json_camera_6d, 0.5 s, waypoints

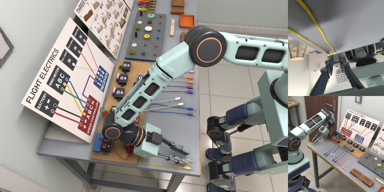R 139 214 733, 84 43 34, 19 -81 56, 22. Base. Camera 764, -1 -57 -82
{"arm": {"position": [0.139, 0.214, 0.733], "rotation": [-0.515, 0.405, 0.756, 0.188, -0.807, 0.560], "gripper": 0.022}, "base": [0.000, 0.000, 0.000]}

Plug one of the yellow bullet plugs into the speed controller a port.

{"arm": {"position": [0.143, 0.226, 0.746], "rotation": [-0.518, 0.420, 0.745, 0.153, -0.812, 0.564], "gripper": 0.016}, "base": [0.000, 0.000, 0.000]}
